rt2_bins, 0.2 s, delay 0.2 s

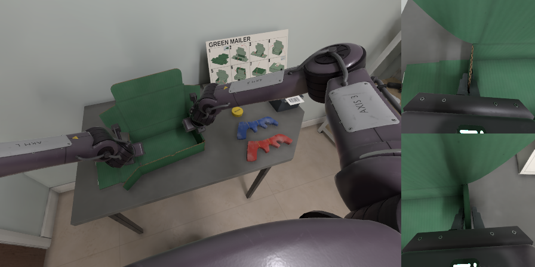R 611 -141 38, 49 7 -87, 14 -99 -1, 18. L 576 125 19, 57 -1 -82, -1 -100 1, 3. Base. Head -17 53. Camera 123 -24 649, 58 -18 -80, -30 -96 0

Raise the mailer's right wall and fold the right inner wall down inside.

0 129 128 127 128 128 128 215 128 128 128 128 128 128 254 128 128 128 128 128
